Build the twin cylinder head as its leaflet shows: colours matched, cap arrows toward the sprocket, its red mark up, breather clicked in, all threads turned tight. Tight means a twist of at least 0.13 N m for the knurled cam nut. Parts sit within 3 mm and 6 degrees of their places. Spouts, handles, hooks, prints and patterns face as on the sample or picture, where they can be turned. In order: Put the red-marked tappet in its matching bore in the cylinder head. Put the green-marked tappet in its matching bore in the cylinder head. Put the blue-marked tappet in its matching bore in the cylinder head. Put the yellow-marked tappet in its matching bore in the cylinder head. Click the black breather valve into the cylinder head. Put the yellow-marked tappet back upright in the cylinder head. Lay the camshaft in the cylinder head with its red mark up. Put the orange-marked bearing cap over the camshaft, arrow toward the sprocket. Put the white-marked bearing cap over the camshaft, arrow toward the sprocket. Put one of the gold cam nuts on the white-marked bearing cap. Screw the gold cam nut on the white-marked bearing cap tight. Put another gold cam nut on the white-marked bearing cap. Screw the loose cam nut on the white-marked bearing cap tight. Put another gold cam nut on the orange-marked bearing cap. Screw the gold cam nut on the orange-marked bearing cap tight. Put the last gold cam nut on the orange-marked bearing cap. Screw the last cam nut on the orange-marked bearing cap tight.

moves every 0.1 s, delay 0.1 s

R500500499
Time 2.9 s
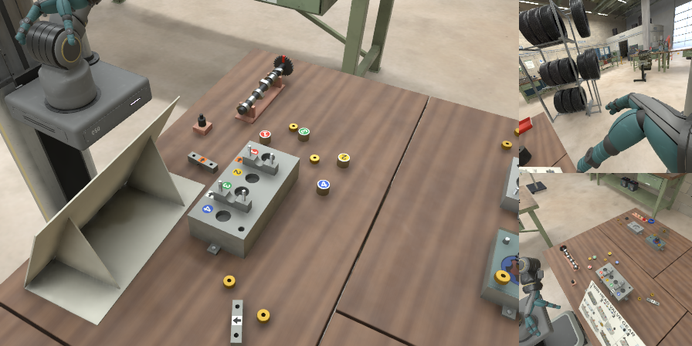C545 R402607447493554416400498506081t513490603i518589604m503590605e402608555

R500497499
R500490499e500491500
R500481498e500481499
R500473498e500474499
R500470498e500473499
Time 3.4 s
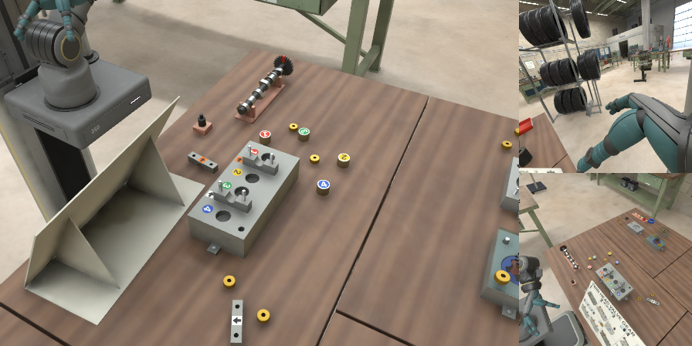C545 R402603447493554416400498506081t513490603i518589604m503590605e402603555

R500472499e500474499
R500479499e500476501
Re500484502
hold
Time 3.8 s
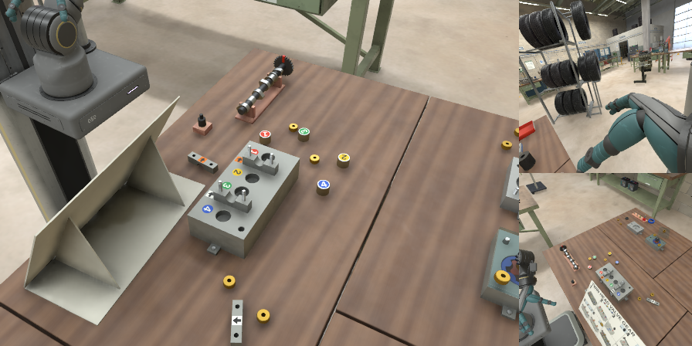C545 R402594447493554416400498506081t513490603i518589604m503590605e402595555

hold
hold
hold
R500499499502500500500
R500499499505499501500
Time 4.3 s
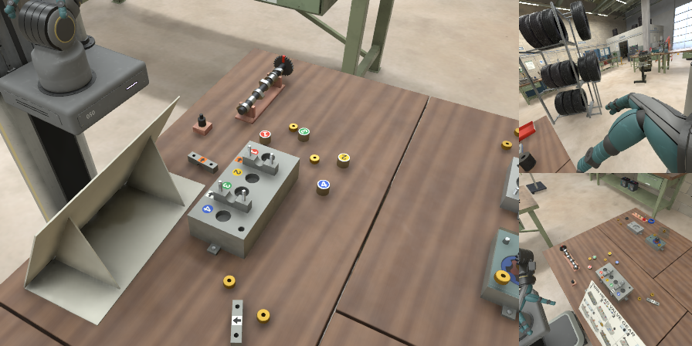C545 R402594448493554416400498506081t513490603i518589604m503590605e402594555

R500499501509499502500
R499500502514498503500
R498500503520497504500
R498499503525494504500e483473484
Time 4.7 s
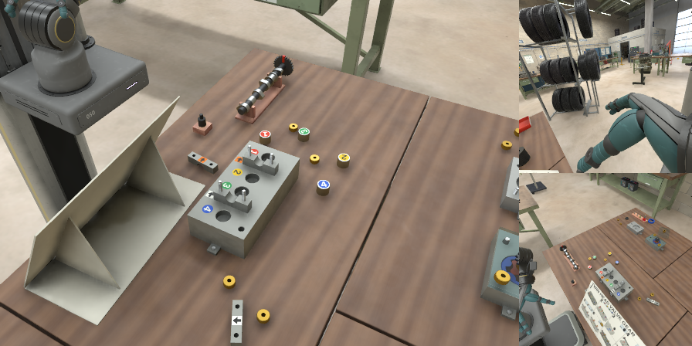C545 R402594449493563422400494504081t513490603i518589604m503590605e400590553

R499497502528491504500
R501495500528488503500e473467475
R505493494526484502500e468466470
R513491485521479499500e461465464
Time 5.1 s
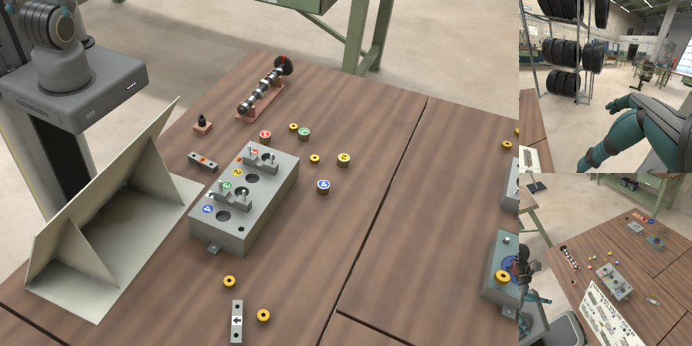C545 R402593450497584446401491491081t513490603i518589604m503590605e392579545

R524491473514474495500e459467458
R538493464506472491500e461472453
R552498459501472488500e468477449
R565503459499472487500e478482446
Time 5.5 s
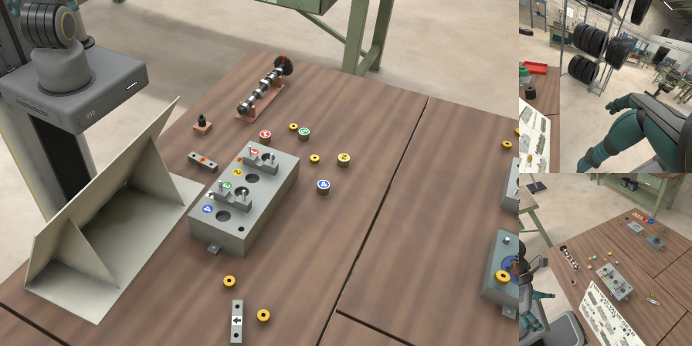C545 R411591442516591461408500461081t513490603i518589604m503590605e379569530

R576510462498473488500e490487444
R587518469498473489500e502492444
R596527479498473490500e514497446
R603535491499473491500
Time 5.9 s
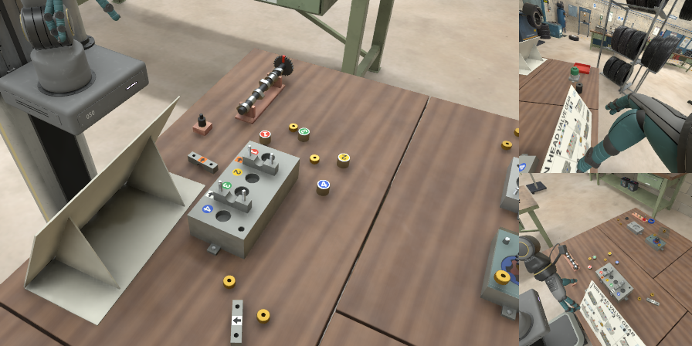C545 R438595431539587470425510434081t513490603i518589604m503590605e378565510

R607542504498473493500
R608547517498474495500e545512468
R606550531497474496500e550516479
R601552544496474498500e553519491
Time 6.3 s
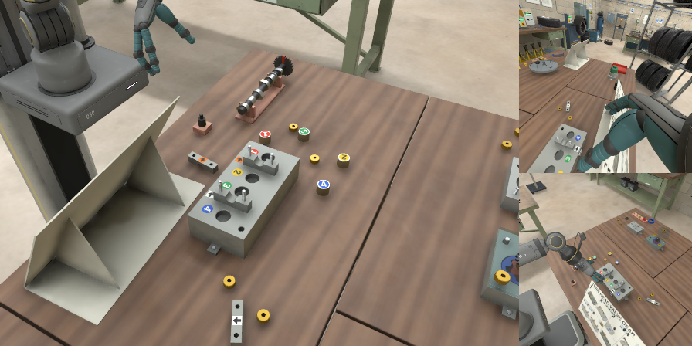C545 R474609433552584483450513414081t513490603i518589604m503590605e392569497

R593553554495475498500e551521500
R583552561495476499500e548522508
R573550565495477499500e544522514
R562546566495478499500e538522519
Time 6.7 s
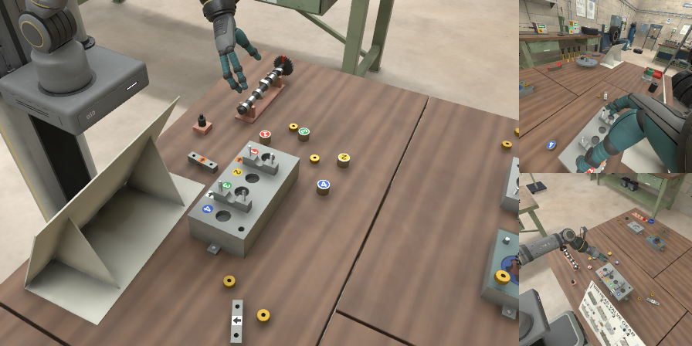C545 R508629454555583496480508402081t513490603i518589604m503590605e410576498

R550541563495480499500e531521521
R540535558495482499500e525519521
R530529550496485499500e520516519
R522523540497488499500e515512516
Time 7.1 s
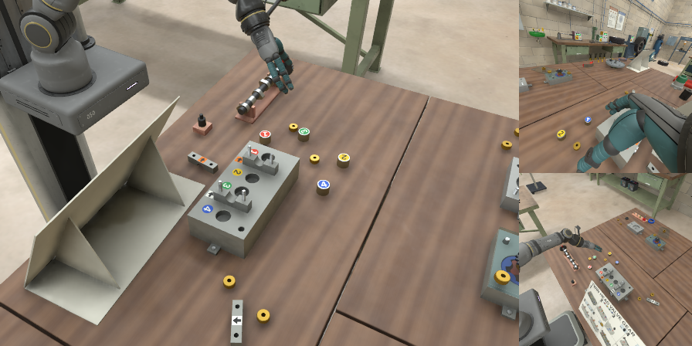C545 R523641473556583502500502400081t513490603i518589604m503590605e419583505

R514516529498492499500
R507509516499495500500
R503503507
hold
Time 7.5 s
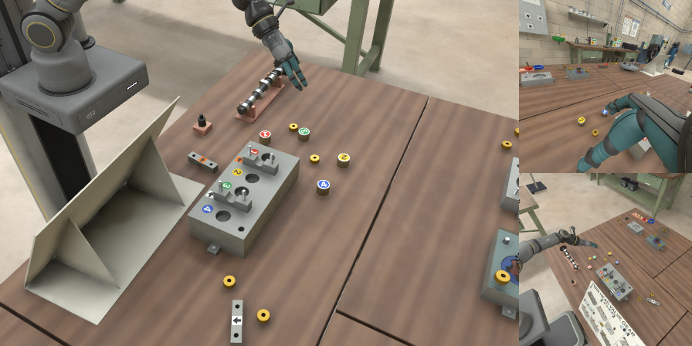C545 R528647483555583505510500400081t513490603i518589604m503590605e422586508

hold
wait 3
R499499498
hold
R499499498
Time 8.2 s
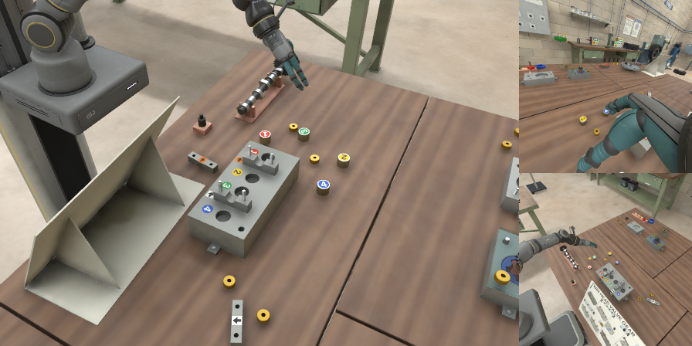C545 R528647483555583506510500401081t513490603i518589604m503590605e422585508

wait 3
Ri499500500m500489500
Ri497500500m500467492
Ri496500500m501453473
Ri496500500m502461461
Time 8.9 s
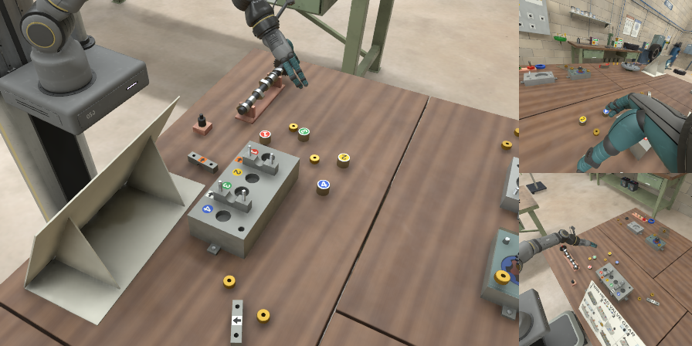C545 R528647483555583506510500401075t513490603i516589604m503566601e422585508

Rm502481467
hold
Rm500499494
hold
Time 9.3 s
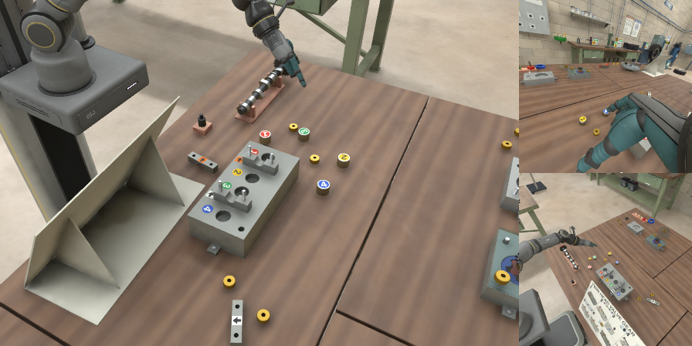C545 R528647483555583506510500401060t513490603i513588604m505537564e422585508

B500502500
B502508501
B505519502
B509532503
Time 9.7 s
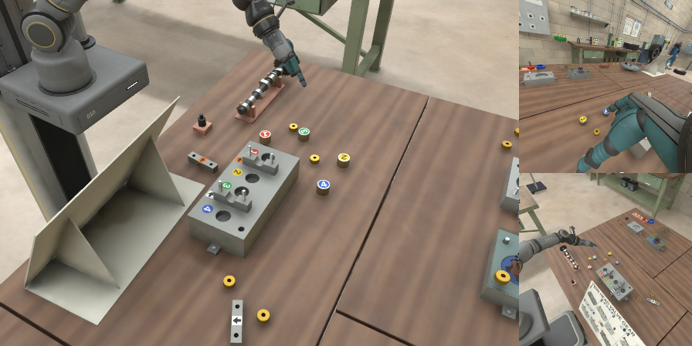C545 R529647485556583506510500401060t513489603i513588604m505537563e424585511

B512543504
B514552506
B515559507
B516564507
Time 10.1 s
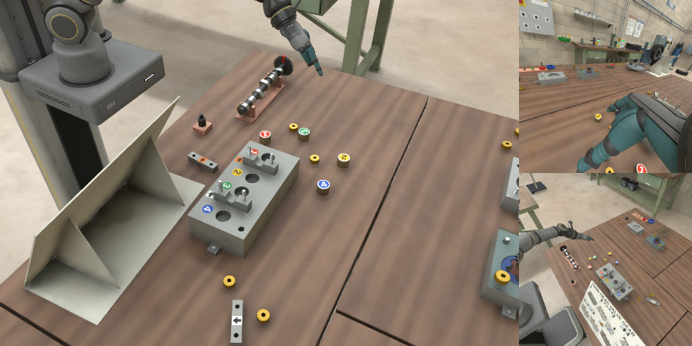C545 R543647500555583507512500401060t513489603i513588604m505537563e439585526

B517567507
B518568507
B518566507
B516562506
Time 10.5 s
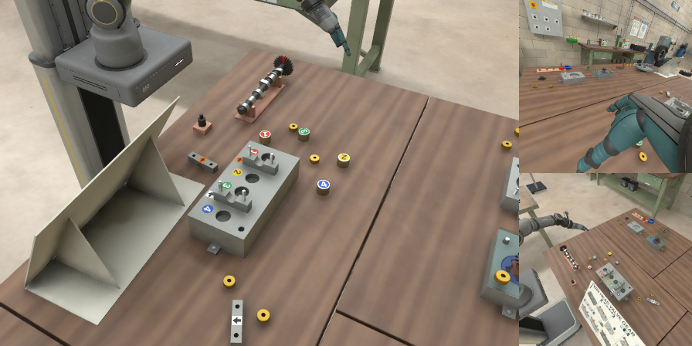C545 R563647524555583507514500401060t513489603i513588604m505537563e459585548

B514556506
B513548505
B511539504
B508528503
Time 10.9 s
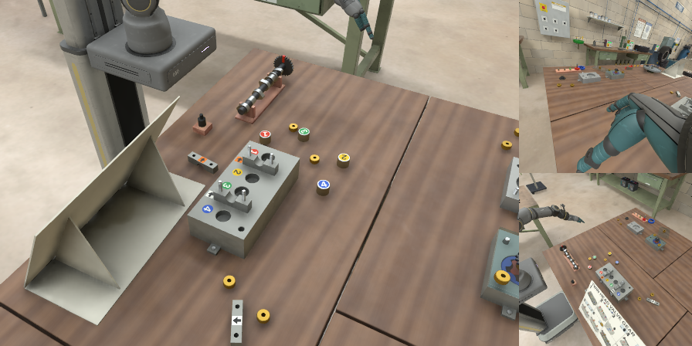C545 R579647543555583508515500401060t513489603i513588604m505537563e473585564

B504516502
hold
hold
hold
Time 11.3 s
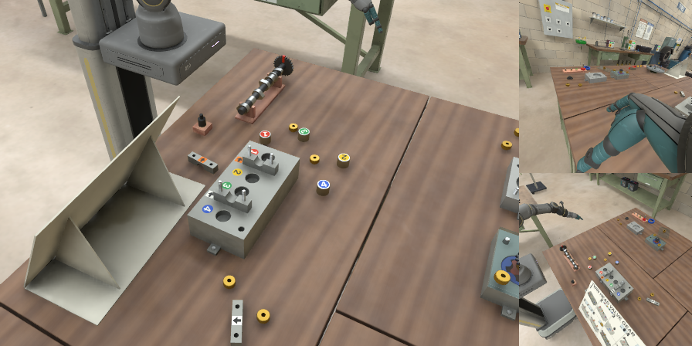C545 R583647548555583509515500401060t513489603i513588604m505537563e476585567

hold
hold
hold
hold
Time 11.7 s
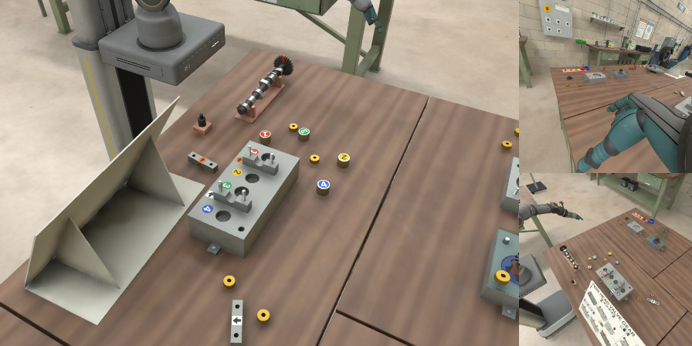C545 R583647548555583509516500401060t513489603i513588604m505537563e476585567

R491491492500499500500t500505501i500495501
R482484483500498499500t500510501i500489501
R468478471500497499500t500513501i500488501
R458479462501497498500t500513500i500492499
R451484456501496498500t500512500i500492499
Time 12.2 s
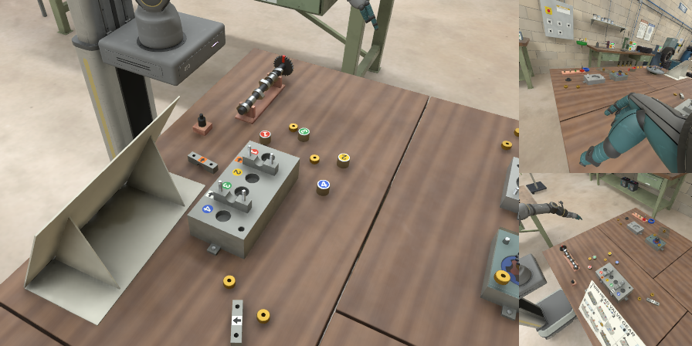C545 R575641541556582510519500402040t513503605i513574606m505537563e467578565

R448489453501496498500t500505500i500497500m500500499
R448494453500496499500t501519498i501482498m500500497
R448498453500496499500t499500500i500499500m500500499
R449502453501495498500t500516497i501484497m500500499
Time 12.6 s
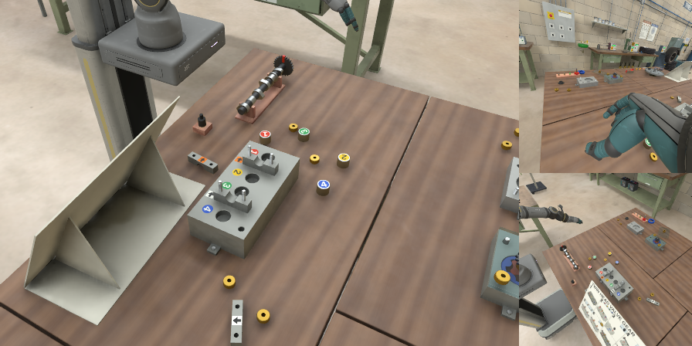C545 R559638527557581513523500403022t513515604i513563605m505537561e453570561

R450505455501495498500t499494500i499506500m500500501
R458506462501496498500m500500501
R468507471500497499500
R476507478500497500500
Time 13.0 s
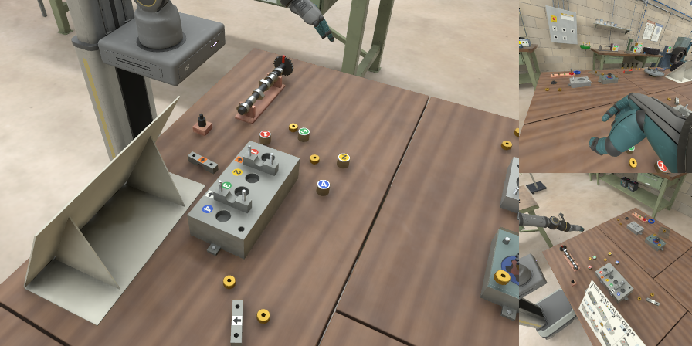C545 R543640513558579517528500404026t512513604i513566605m505537562e444567559

R479507480501498500500
R479507481501498500500
R481507482501498499500
R482508484e488500484
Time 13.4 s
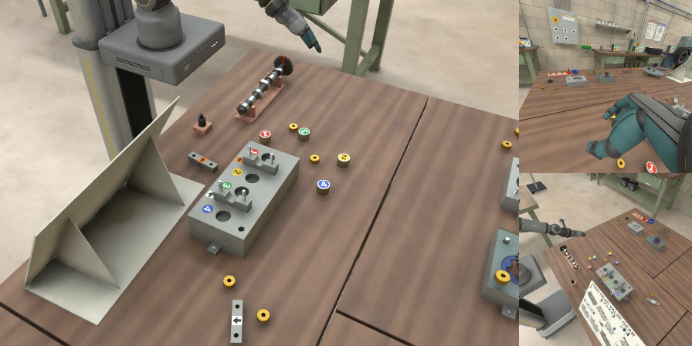C545 R535642505558579519531500405029t512510604i512568605m505537562e441567556

R483507484501498499500e486501481
R483507483501498499500e484502479
R484506483500498499500e484503479
R481509481500498499500
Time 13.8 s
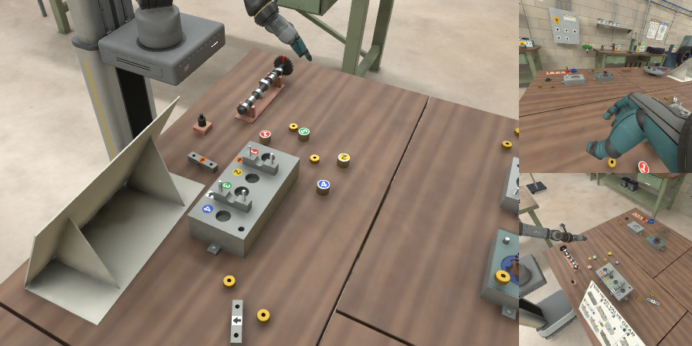C545 R530645501559578520532500405029t512510604i512568605m505537562e436567550

R471517473501497499500
R462525465501496498500
R457532460501495497500
R458538461501495497500
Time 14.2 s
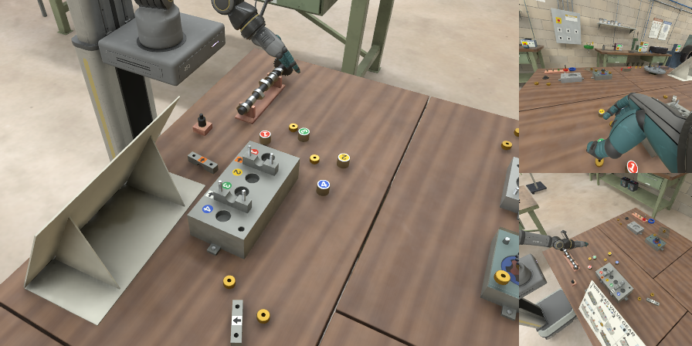C545 R520651492559577523536500407029t512510604i512568605m505537562e425572536

R461545464501495498500
R465550468501496498500
R470555473501496499500
R476556478501496499500
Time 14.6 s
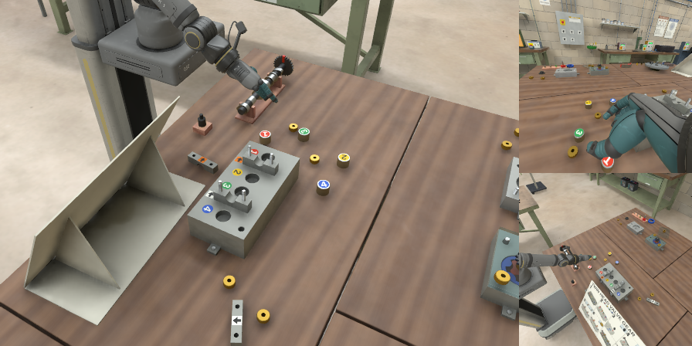C545 R507666480560575527541500409029t512510604i512568605m505537562e411587519

R483551485501497499500
R489540490500498499500
R494523496
hold
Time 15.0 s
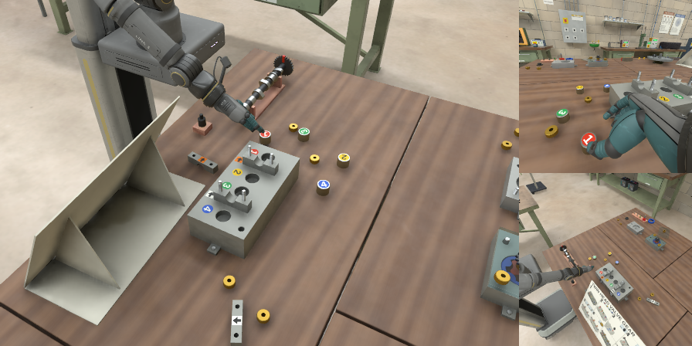C545 R501683474560574530545500411029t512510604i512568605m505537562e405601511

hold
hold
hold
hold
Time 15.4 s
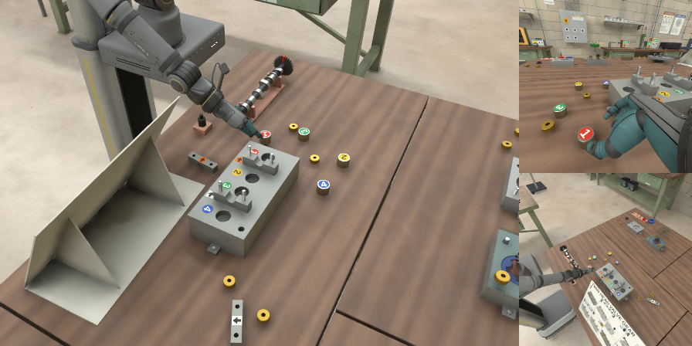C545 R501683474560574530545500411029t512510604i512568605m505537562e405601511

R501500500
hold
hold
R501500500
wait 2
R505505503
R510510505500499500500
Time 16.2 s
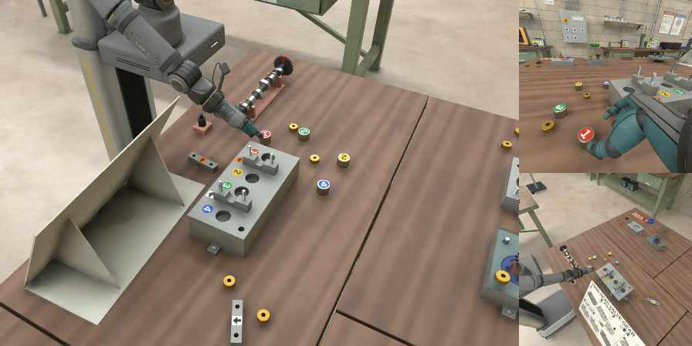C545 R501684475560574530545500411029t512510604i512568605m505537562e406601511

R514515507
R514516507t500501500i500499500
R512514506t501505500i501495500
R509511505t500502500i500498500
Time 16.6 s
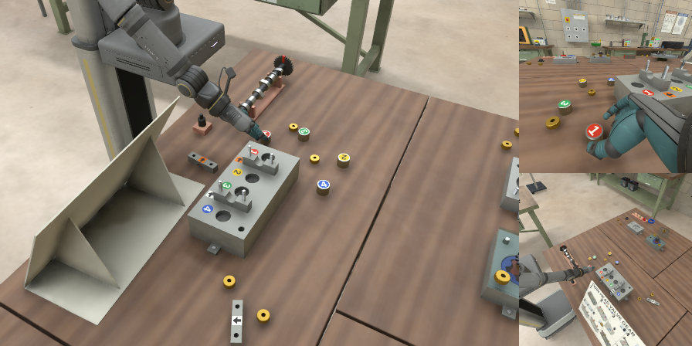C545 R506689477560574531546500411027t512512604i513566605m505537562e414601509

Rt501504500i501496500
R503503501t500499500i500501500
hold
Rt500502500i500498500
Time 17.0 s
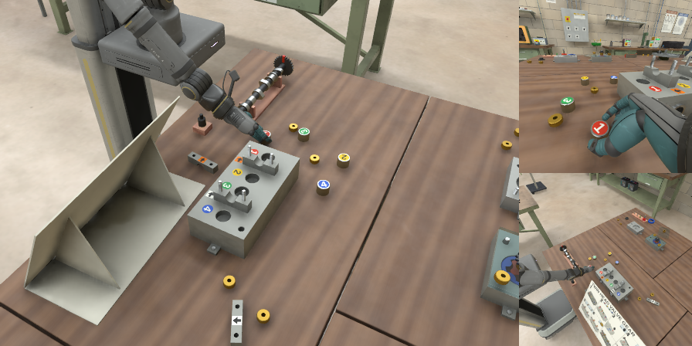C545 R507691478560574530545500411025t513513604i513565605m505537562e416601508

Rt500505500i500496500
hold
Rt500504500i500496500
Rt500503500i500496500
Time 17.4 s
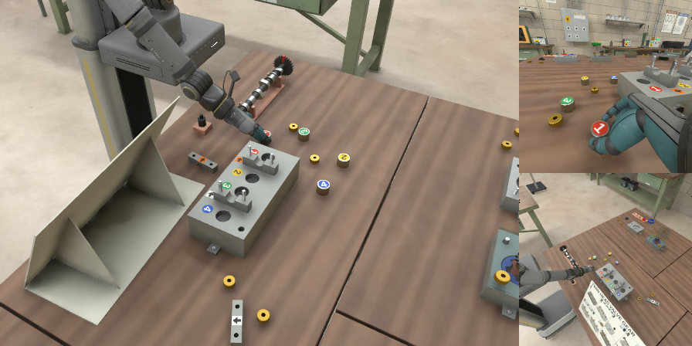C545 R507691478560574530546500411018t513518604i513560605m505537562e416601508

Rt500503500
Rt500504500i500499500
Rt500502500i500498500
Rt500506499i500493499m500500498
Rt501508498i501491498m500500497
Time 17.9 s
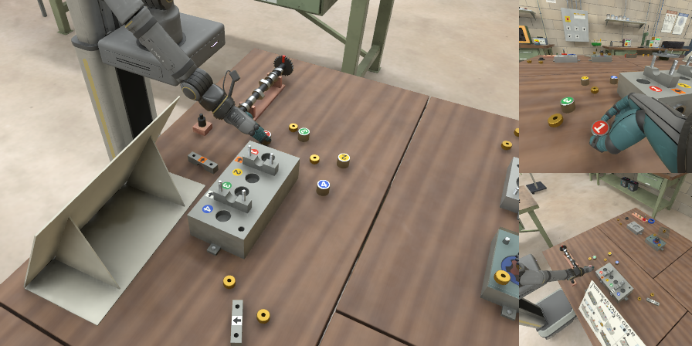C545 R507691478560574530546500411016t513519604i513559605m505537562e416601508

hold
Rt500509498i501490498m500500497
Ri501491498
Rm500500497
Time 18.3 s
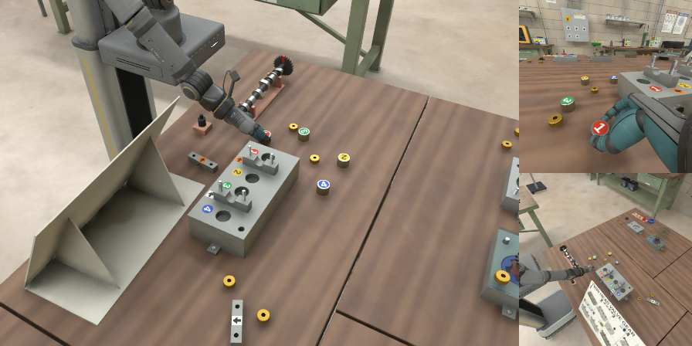C545 R507691478560574530546500411015t513520604i513558605m505537558e416601508

hold
hold
R500493500500502500500m500500498
R500486500500506500500
R500479499501512500500
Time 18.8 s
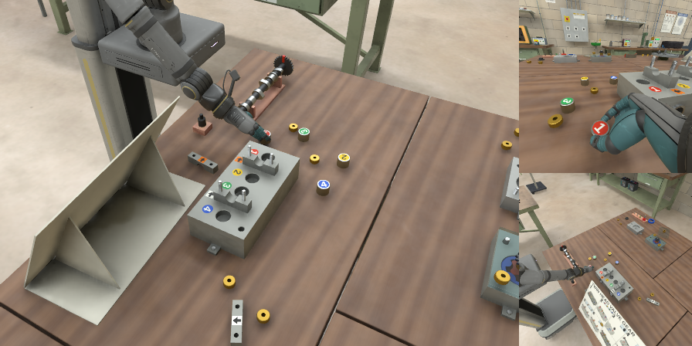C545 R507688478561574528542500409015t512520604i513558605m505537555e418598509

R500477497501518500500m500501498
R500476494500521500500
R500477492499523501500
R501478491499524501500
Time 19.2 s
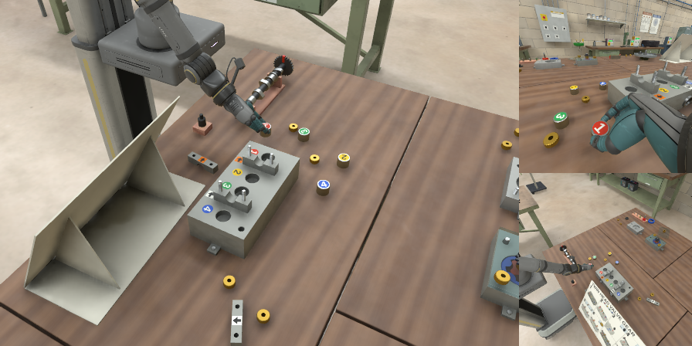C545 R507681476565574515522500403016t512520604i513558605m505538553e429585518

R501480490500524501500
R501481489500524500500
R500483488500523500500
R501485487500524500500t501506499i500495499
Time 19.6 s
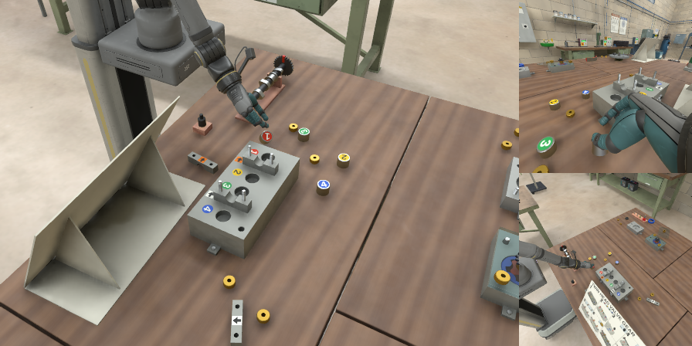C545 R507674471567574494491500400004t513528603i514550603m505538553e439578527

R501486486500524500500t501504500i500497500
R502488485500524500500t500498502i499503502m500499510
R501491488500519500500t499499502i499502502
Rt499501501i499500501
